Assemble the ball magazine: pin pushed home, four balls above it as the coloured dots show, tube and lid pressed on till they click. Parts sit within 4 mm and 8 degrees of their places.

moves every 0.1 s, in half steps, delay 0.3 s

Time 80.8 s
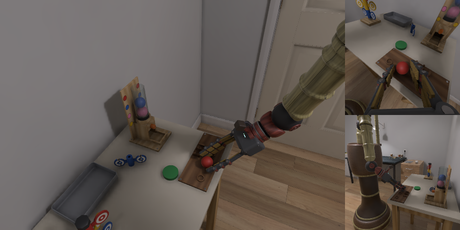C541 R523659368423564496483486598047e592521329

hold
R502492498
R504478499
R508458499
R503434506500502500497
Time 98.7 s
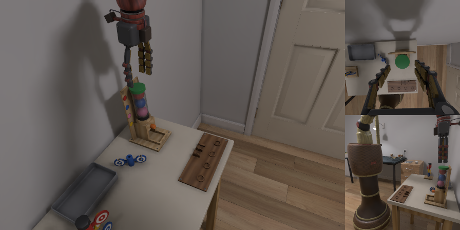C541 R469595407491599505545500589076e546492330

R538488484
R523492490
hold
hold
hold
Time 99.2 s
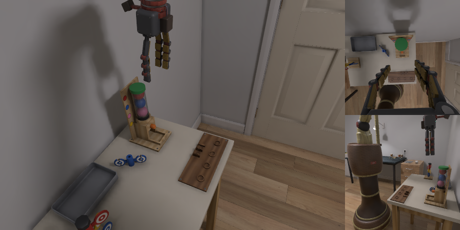C541 R483587400490599505545500589076e555475325

hold
hold
hold
hold
hold
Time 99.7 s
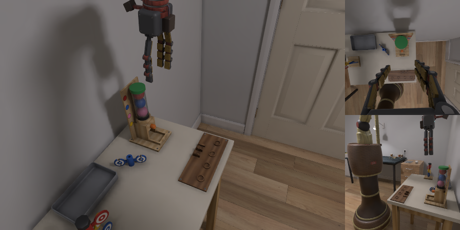C541 R485587399491599505545500589076e556474324

hold
hold
hold
hold
hold
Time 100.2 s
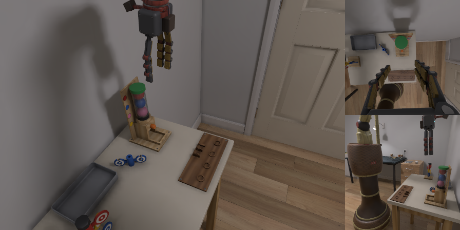C541 R485587399491599505545500589076e556474324

done
